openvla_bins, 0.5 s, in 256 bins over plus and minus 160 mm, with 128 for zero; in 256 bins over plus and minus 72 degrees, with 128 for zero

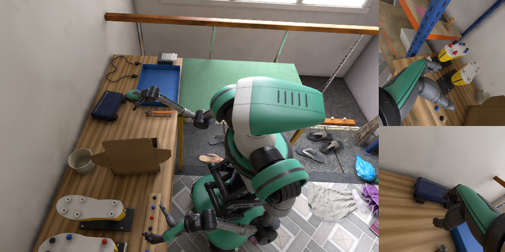R -350 -120 1313, -37 53 77, -80 -61 4, 31, tips 15 15 124, 15 79 126, 6 43 74, -10 40 66, -22 39 59. L -138 365 868, -78 -26 58, 50 -81 31, 96, tips 15 12 123, 21 -106 124, 4 -106 125, -13 -107 122, -28 -104 102. Base. Camera 1094, 3 -61 -79

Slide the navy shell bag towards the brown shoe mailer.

101 132 126 110 155 168 84 128 128 128 128 128 128 128 128 128 128 128 128 128 128 128 128 128 128 128 128 128 255 128 128 128 128 128 128 128 128 128 128 128 128 128 128 128 128 128 128
